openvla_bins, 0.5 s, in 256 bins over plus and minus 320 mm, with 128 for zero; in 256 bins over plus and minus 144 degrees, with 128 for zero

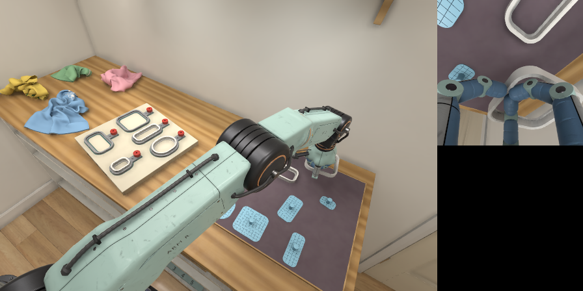R 354 86 818, 17 59 79, 42 -77 49, 2, tips 0 -13 132, 5 4 132, -6 5 132. Base. Camera 1551, 4 -69 -72

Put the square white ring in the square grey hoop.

128 128 128 128 128 128 18 128 128 128 128 128 128 128 128 128 128 161 128
